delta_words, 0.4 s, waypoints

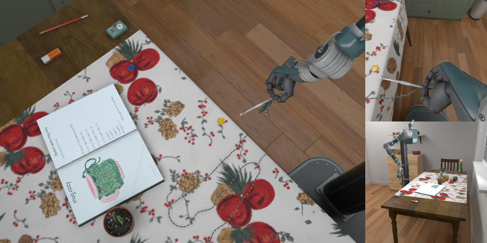R 229 895 438, -26 85 -46, -33 38 87, 0, tips 18 37 106, 20 52 109, 6 45 63, -10 43 56, -22 42 51. Camera 1669, -4 92 38, 100 4 0

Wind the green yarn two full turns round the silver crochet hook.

R right 3 down 8 away 7 tipaway 0t501507496i500492495m500499500r500500500l500500500
